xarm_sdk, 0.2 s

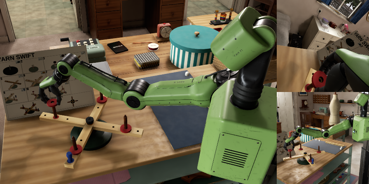R 770 -177 166, -1 -1 -100, 100 -3 -1, 42, tips 15 18 124, 24 74 125, 6 74 125, -10 43 56. Base. Camera 121 625 947, 25 -76 -60, -95 -32 1
arm.set_servo_cartesian([769.9, -177.4, 165.9, -179.6, 0.7, 88.3])
arm.set_gripper_position(368)
arm.move_thumb(14.7, 17.5, 124.4)
arm.move_index(24.2, 74.0, 125.2)
arm.move_middle(6.3, 74.2, 125.2)
arm.move_ring(-9.8, 43.3, 56.0)
base.move(0.0, 0.0, 0.0)

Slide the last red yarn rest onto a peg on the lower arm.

arm.set_servo_cartesian([768.7, -177.1, 154.7, -179.6, 0.8, 88.2])
arm.set_gripper_position(235)
arm.move_thumb(15.0, 26.1, 123.3)
arm.move_index(23.1, 70.4, 125.3)
arm.move_middle(6.2, 69.5, 124.1)
arm.move_ring(-9.8, 43.4, 55.9)
